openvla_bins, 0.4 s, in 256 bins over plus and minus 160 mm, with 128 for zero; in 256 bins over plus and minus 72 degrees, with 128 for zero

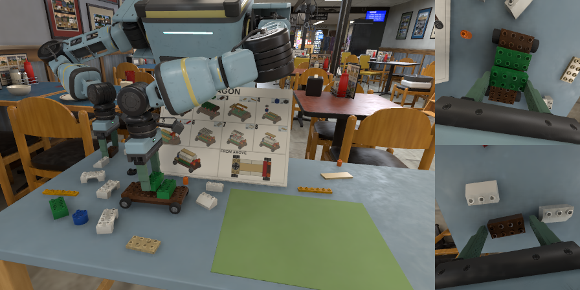R -395 18 955, -1 93 38, -3 38 -93, 82. L -171 87 668, 6 93 37, -14 37 -92, 63. Base. Camera 401, 2 -93 -37

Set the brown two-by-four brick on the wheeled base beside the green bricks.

128 130 129 128 128 128 120 130 138 131 128 128 128 118 128 128 128
